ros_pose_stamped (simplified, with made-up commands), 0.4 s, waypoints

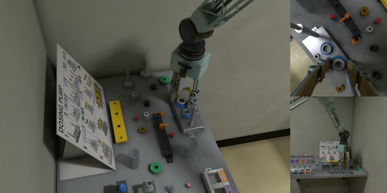R 311 -754 56, 0 0 -100, 70 -71 0, 61. Base. Camera 658 -42 885, -18 -66 -73, -98 22 4
pose: {position: {x: 0.3106, y: -0.7542, z: 0.0561}, orientation: {x: 0.925, y: 0.379, z: 0.000, w: 0.002}}
gripper: {position: 0.0609}
base: {forward: 0.0000, left: 0.0000, turn_left: 0.000}

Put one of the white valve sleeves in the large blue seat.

pose: {position: {x: 0.3131, y: -0.7553, z: 0.0762}, orientation: {x: 0.925, y: 0.379, z: 0.000, w: 0.002}}
gripper: {position: 0.0549}
base: {forward: -0.0001, left: 0.0000, turn_left: 0.000}
